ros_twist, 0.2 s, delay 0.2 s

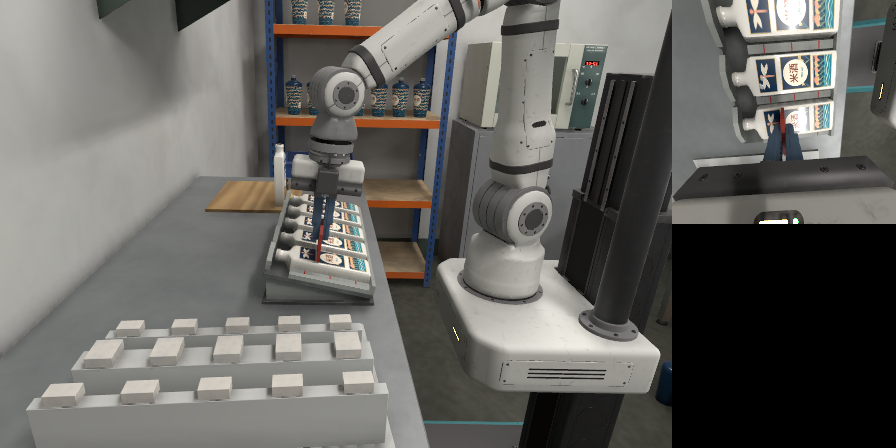R 422 122 112, 9 0 -100, -100 -1 -9, 4. Base. Camera 405 809 383, -1 -94 -35, -100 0 2

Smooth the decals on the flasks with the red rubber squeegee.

twist: {linear: {x: 0.033, y: -0.093, z: 0.047}, angular: {x: 0.00, y: 0.03, z: 0.00}}
gripper: {position: 0.000}
cmd_vel: {linear: {x: 0.000, y: 0.000}, angular: {z: 0.00}}
